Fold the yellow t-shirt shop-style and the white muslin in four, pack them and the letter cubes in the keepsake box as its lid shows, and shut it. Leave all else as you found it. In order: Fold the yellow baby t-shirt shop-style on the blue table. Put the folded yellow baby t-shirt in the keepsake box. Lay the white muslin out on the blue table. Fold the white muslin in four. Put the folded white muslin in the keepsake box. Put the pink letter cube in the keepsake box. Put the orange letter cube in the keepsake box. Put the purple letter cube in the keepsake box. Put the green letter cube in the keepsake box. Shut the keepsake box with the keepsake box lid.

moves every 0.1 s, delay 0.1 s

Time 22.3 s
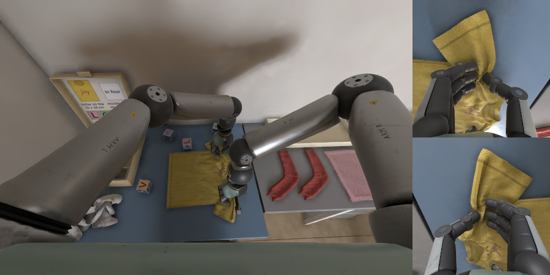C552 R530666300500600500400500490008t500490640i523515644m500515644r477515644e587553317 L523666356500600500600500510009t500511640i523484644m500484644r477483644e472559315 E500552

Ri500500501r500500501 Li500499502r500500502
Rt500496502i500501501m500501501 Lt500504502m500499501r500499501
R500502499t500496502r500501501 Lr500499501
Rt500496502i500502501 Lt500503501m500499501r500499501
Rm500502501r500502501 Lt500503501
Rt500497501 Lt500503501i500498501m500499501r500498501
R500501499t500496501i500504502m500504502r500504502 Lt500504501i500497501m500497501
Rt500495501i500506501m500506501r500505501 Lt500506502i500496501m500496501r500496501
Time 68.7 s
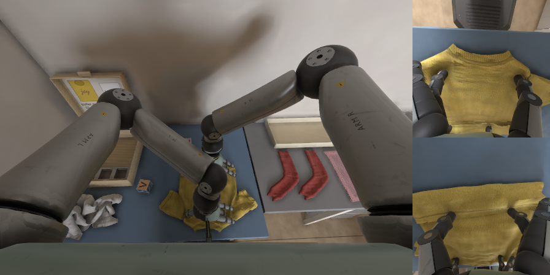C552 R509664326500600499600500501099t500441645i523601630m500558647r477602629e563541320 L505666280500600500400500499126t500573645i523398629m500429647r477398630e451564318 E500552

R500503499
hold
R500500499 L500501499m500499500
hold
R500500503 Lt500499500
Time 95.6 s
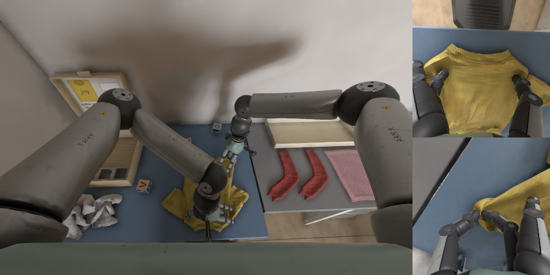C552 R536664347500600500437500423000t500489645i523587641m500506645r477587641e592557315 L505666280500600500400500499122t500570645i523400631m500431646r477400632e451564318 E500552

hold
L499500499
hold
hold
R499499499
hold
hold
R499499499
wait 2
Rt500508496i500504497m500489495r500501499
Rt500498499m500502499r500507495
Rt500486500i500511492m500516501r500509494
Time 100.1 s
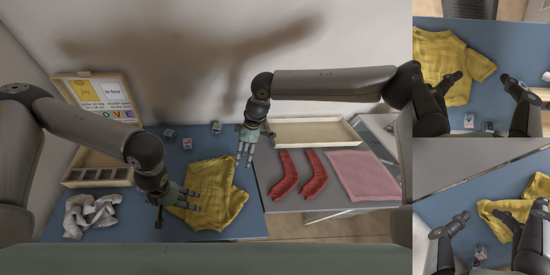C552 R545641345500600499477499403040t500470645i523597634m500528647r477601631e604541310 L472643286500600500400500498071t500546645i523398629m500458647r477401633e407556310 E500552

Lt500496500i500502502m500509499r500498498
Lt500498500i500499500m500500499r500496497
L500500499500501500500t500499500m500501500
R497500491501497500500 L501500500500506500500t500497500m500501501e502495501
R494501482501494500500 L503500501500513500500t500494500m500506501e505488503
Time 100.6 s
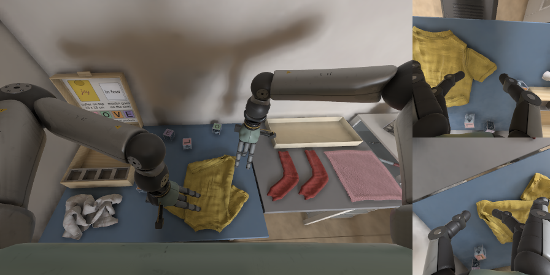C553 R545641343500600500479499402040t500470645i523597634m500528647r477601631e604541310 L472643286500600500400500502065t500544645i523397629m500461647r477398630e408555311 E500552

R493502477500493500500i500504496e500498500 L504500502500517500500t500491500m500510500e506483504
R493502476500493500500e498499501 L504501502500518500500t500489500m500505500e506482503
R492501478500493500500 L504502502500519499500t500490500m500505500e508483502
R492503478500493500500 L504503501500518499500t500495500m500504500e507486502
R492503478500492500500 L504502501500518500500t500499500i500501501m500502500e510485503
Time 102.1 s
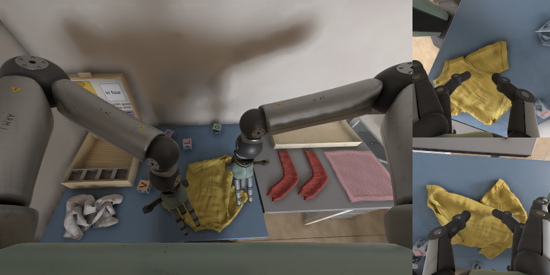C552 R533649309500600500521500402040t500470645i523596635m500528647r477601631e599545313 L479649289501600500453500588039t500529645i523398630m500473647r477397629e420544316 E500552

R494505482500492500500 L504504499500518500500
R495505483500493500500 L504505499500518500500
R495505483500494500500 L504505498500518500500
R495506483500495500500 L504505497500518500500
R496506484500495500500 L504506497500518500500
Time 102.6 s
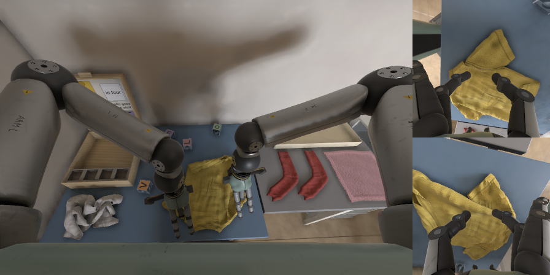C552 R531652301500600501532501405040t500470645i523596635m500528647r477601631e594549315 L481652288500600500483500599039t500529645i523398630m500473647r477397629e423547317 E500552

R496507484500494500500 L504507496500518500500e503511501
R495507485500494500500e490505504 L505507496500517500500e504511501
R495507485500494500500 L505507495500518500500e507508502
R496506486500494500500 L505507495501518499500
R497508485500495500500 L504509493500517500500
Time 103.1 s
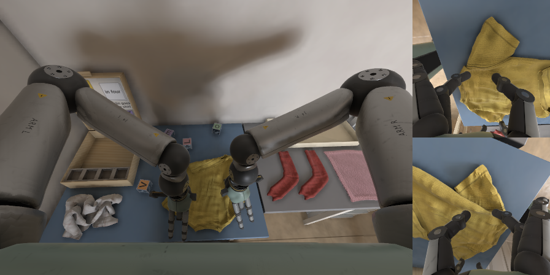C552 R529655293500600500543500410040t500470645i523596635m500528647r477601631e589551317 L484655286501600500517500599039t500529645i523398630m500473647r477397629e427551318 E500552

R496508485500495500500 L504509494500518500500
R496509486500494500500 L505509494500518500500
R497509487500495500500 L504508494500517500500
R498506491500496500500 L503506495500512500500
R499501496 L501502497
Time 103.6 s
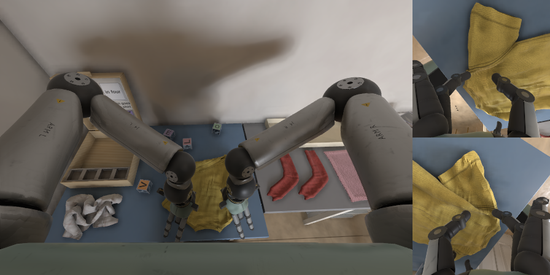C552 R527660287500600500551500414040t500470645i523596635m500528647r477601631e584556318 L486660284500600500546500589039t500529645i523398630m500473647r477397629e432554318 E500552

hold
hold
R501501500500505500500 L498501500500495500500
R503503500500510500500 L497502500500491500500
R504503500500511500500 L496502500501490500500e496501499
R504503500500511500500 L496502500501489500500e494500500
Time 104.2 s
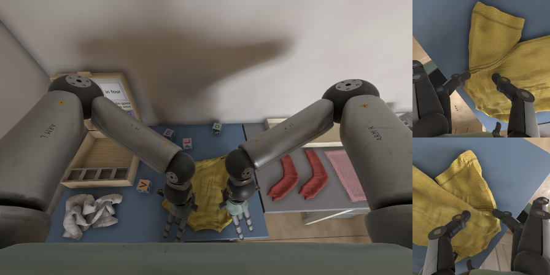C552 R528661287500600500543500410040t500470645i523596635m500528647r477601631e586557317 L485661284500600500539500592039t500529645i523398630m500473647r477397629e430555318 E500552

R503503499500511500500 L497503500500489500500e494502499
R503503500500511500500 L497503500500490500500
R503503500500511500500 L496503500500490500500
R503502500500511500500 L496502500500490500500
R502501500 L498501499501494500500
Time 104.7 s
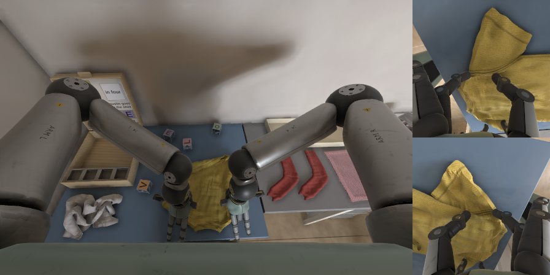C552 R530663288500600500523500403040t500470645i523596635m500528647r477601631e589560316 L483663284500600500519500598039t500529645i523398630m500473647r477397629e427557318 E500552

L499500499
L500500499500500500500
hold
hold
R500500499
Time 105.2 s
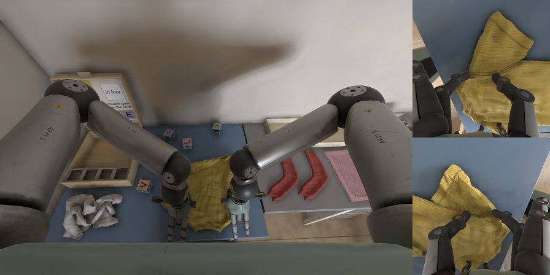C552 R530663288500600500520500402040t500470645i523596635m500528647r477601631e589560316 L483663284500600500516500599039t500529645i523398630m500473647r477397629e427557317 E500552

R500503499 L500503499
R500506498 L500506499
R500507498 L499507499
R500504499 L499506499
L500504499
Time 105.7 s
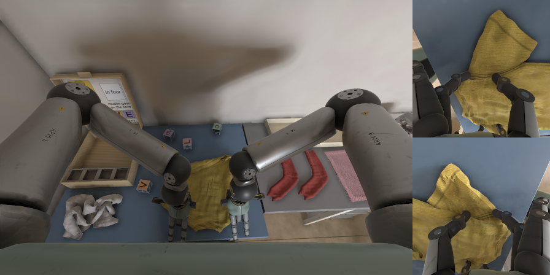C552 R530666288500600500520500402040t500470645i523596635m500528647r477601631e589562316 L483667284500600500516500599039t500529645i523398630m500473647r477397629e427560317 E500552

L501502499
Lt500501500
R500500499 L500501499
Lm500499500
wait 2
Rt500504500i500506494m500497500 Lt500498501m500504500
R500500499t500508500m500493500 Lt500494500m500507500
Rt500511500m500490500 Lt500490500m500511500
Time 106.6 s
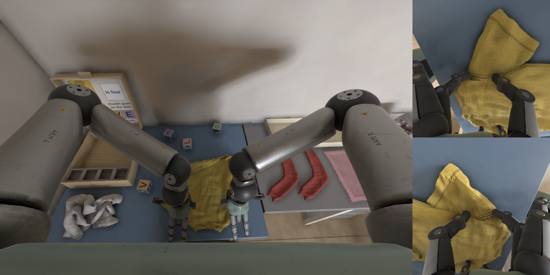C552 R530666288500600500520500402037t500472645i523597634m500527647r477601631e589562316 L483667285500600500516499599037t500529645i523398630m500474647r477397629e427560317 E500552

Rt500511500m500488500 Lt500488500m500511500
R500500499t500505498i500504496m500494498r500501499 L500500498t500498500m500504499
Rt500510497i500501499m500487496r500498501 Lt500493498i500502501m500510496r500502502
R500500499t500513495i500498502m500483493r500495504 Lt500489496i500505504m500517493r500506505
Ri500496503r500494505 Lt500488496i500507506m500517494r500508506
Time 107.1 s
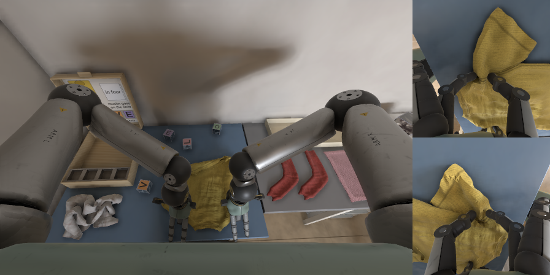C552 R530666288500600500520500402010t500484644i523597634m500512644r477598633e589562316 L483667285500600501516499599015t500519644i523400632m500487645r477398630e427560317 E500552

R500500499i500495503r500495504 L500500499i500506505m500511496r500507506
Rt500506498i500495503m500493497r500496503 L500500499t500493498i500504503m500507498r500506505
R499500499t500505499i500494504m500494499 L500501499i500504503r500507505
Ri500493504m500495499r500497502 Lm500506498r500506504
R500500500t500504499i500493504m500496499 Lt500495499m500505499
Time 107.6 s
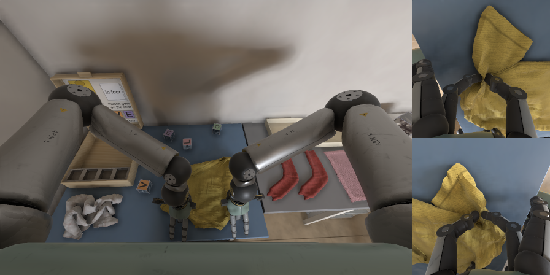C552 R530667288500600500520500402001t500488643i523589640m500507643r477590639e589562316 L483667285500600500516500599000t500513643i523409639m500495642r477409639e427560317 E500552

R500501500t500503500m500498500 L500501499t500496499i500502501m500503499r500504502
Rt500502500i500496502m500500501r500501499 Lt500497500m500502500r500504503
R500500499t500501500i500499500m500501501r500502498 Lt500498500m500500501r500504502
Rt500500501i500504498m500501501r500503498 L500500499t500500501m500498502r500501500
Ri500508496m500501501r500502498 Lm500498502r500496497
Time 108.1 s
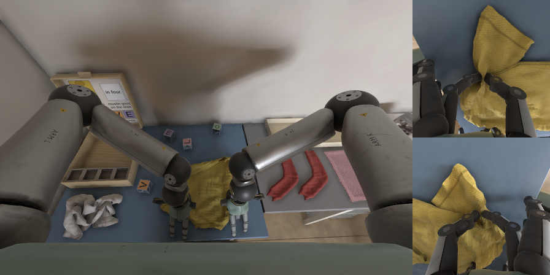C552 R530667288500600500520500402002t500489643i523582643m500508645r477589639e589563316 L483667285500600500516499599001t500513643i523412640m500494644r477415642e427560317 E500552

Rt500502500i500509495m500497499r500502498 Lt500497499i500498499m500503499r500496497
Rt500507498i500503498m500490496 Lt500493498i500500499m500510496r500499499
Rt500510496i500499500m500486493r500495503 Lt500491497i500501500m500513494r500504502
R500500498500501500500i500496502r500493504 Li500502501r500507504
Ri500494504 Lt500491497i500506503r500507504
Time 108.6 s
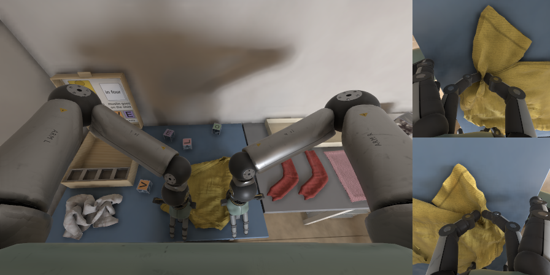C552 R530667288500600500520500402000t500490644i523588640m500508645r477588640e589562316 L483667285500600500516500599000t500512643i523412640m500494644r477415642e427560317 E500552

Ri500493504m500486494r500493504 Li500507504r500506503
Ri500494503r500494503 Lm500513494
Rr500494503 Li500505502r500503501
Ri500497501
R500497500i500497501r500497501 L500498499i500503501
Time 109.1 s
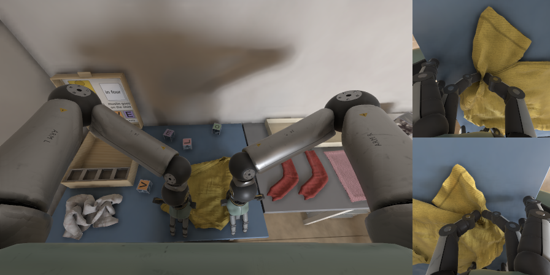C552 R530667288500600500519500402000t500490644i523581644m500508645r477580644e589563316 L483667285500600500516500599000t500511644i523420644m500494645r477422645e427560317 E500552

R501491501500499500500i500497501 L499492501
R501487502 L499487503
R501486503 L499486504t500491496
R500487504 L498487504
R500488504 L498488505
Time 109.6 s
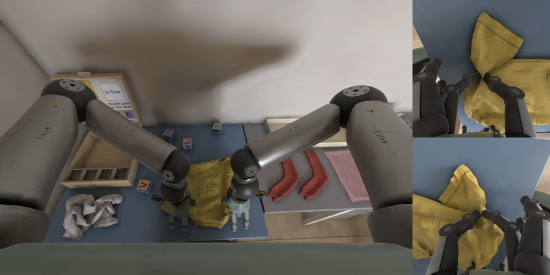C552 R531661289500600500520500402000t500490644i523578645m500508645r477577645e591558316 L482662286500600500516500599000t500511644i523422645m500494645r477422645e425555317 E500552

R501488505 L499488507500499501500
R501489507 L499489508
R501489507500501500500 L498489509500499500500
R500490508 L498490510
R500490509 L498490510500499500500
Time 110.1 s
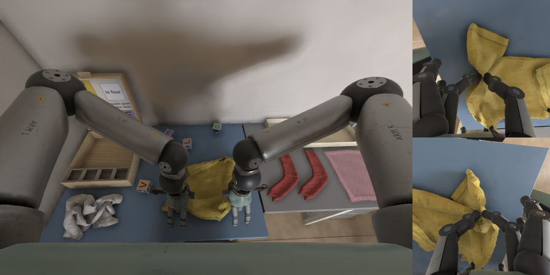C552 R531656293500600500519500402000t500490644i523578645m500508645r477577645e593553315 L481656291500600500515500599000t500511644i523422645m500494645r477422645e422550316 E500552

R500491511 L498491511500498500500
R500493508 L498493509
R500497503500501500500
hold
hold
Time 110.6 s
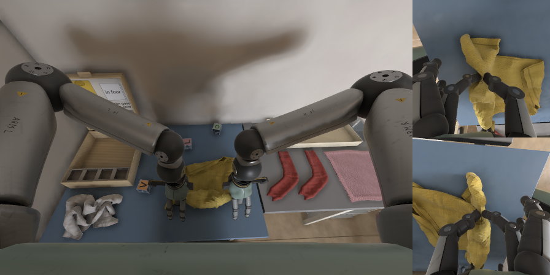C552 R531652297500600500519500402000t500490644i523578645m500508645r477577645e595550315 L481652295500600500513500599000t500511644i523422645m500494645r477422645e419547316 E500552

hold
hold
hold
R501500498
hold
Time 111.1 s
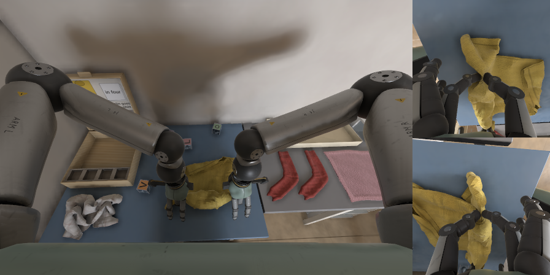C552 R531652297500600500519500402000t500490644i523578645m500508645r477577645e595550315 L481652295500600500513500599000t500511644i523422645m500494645r477422645e419547316 E500552

hold
hold
hold
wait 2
R499488509501501500500 L499488509500499500500
R499476520501502500500 L498476520500498500500
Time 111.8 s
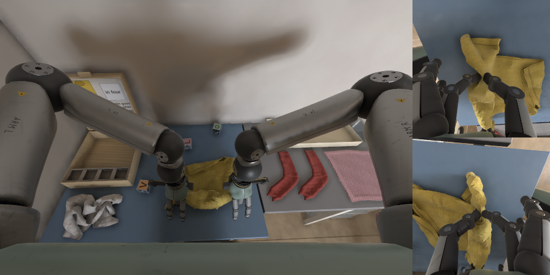C552 R531652297500600500519500402000t500490644i523578645m500508645r477577645e595549315 L480652295500600500513500599000t500511644i523422645m500494645r477422645e418546315 E500552

R499471524500502500500 L498471524500498500500
R500473522500502500500e503470496 L498473522500498500500e491477493
R500472522500502500500e500464495 L498472522500497500500
R500471522500503499500e501471495 L498471522500497500500
R500472521500503500500e502480494 L498472521500498500500
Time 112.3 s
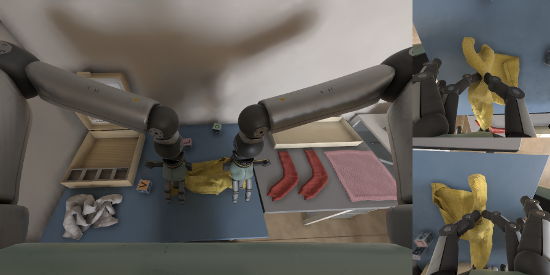C552 R531637310500600500514500401000t500490644i523578645m500508645r477577645e597533312 L479637309500600500508500600000t500511644i523422645m500494645r477422645e413533311 E500552

R500472521500502500500e503480494 L499471521500498500500e497476492
R500471520e498473492 L499471521e501470492
R500470520500501500500e496471492 L499471520500499500500e501474491
R500469520500502500500 L499470519500499500500
R500470519 L499470519500499500500
